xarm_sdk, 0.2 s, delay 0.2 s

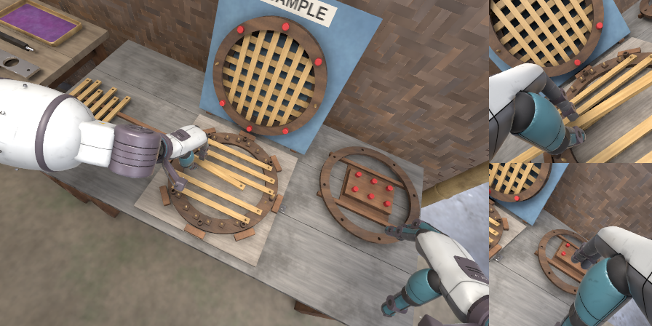R 554 -359 277, 0 0 -100, 100 0 0, 119, tips 21 -14 152, 30 130 154, 6 130 155. L 677 123 104, 9 -2 -100, -98 17 -9, 0, tips 29 -45 154, 31 -78 157, 7 -50 80. Base. Camera 386 -57 729, 48 7 -87, 37 -92 13
right.set_servo_cartesian([553.6, -359.0, 276.7, -179.9, 0.1, 90.0])
right.set_gripper_position(850)
right.move_thumb(21.3, -13.6, 151.9)
right.move_index(29.9, 129.6, 153.6)
right.move_middle(5.8, 130.3, 154.5)
left.set_servo_cartesian([677.2, 122.9, 104.2, -174.9, -0.6, -99.7])
left.set_gripper_position(0)
left.move_thumb(29.1, -45.0, 154.0)
left.move_index(31.1, -77.7, 157.3)
left.move_middle(7.3, -50.2, 80.5)
base.move(0.0, 0.0, 0.0)

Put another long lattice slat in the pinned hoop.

right.set_servo_cartesian([553.8, -359.4, 276.8, -180.0, -0.1, 90.0])
right.move_thumb(21.2, -13.5, 151.9)
right.move_index(30.0, 129.5, 153.6)
left.set_servo_cartesian([672.3, 48.0, 93.3, -174.9, -0.3, -91.9])
left.move_thumb(30.1, -53.9, 151.6)
left.move_index(30.5, -69.2, 155.2)
left.move_middle(7.3, -50.3, 80.5)
base.move(0.0, -0.1, 0.0)
